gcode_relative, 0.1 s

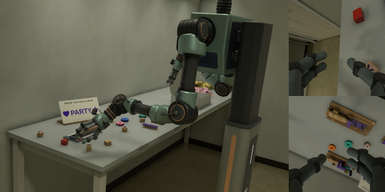R 462 -300 1021, 41 -7 -91, -44 86 -27, 38, tips 0 -28 146, 12 27 147, -12 27 147. L 455 438 829, 40 64 -66, 7 -73 -68, 38, tips 0 28 146, 12 -27 146, -12 -27 147. Base. Camera -508 1377 1346, 55 -80 -22, -81 -58 8

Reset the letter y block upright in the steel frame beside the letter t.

T1 G91 G1 X0.1 Y0.3 Z0.0 A0.0 B0.0 C0.0 S38.5
T2 G91 G1 X0.9 Y0.6 Z1.2 A-0.9 B8.5 C-7.1 S37.7
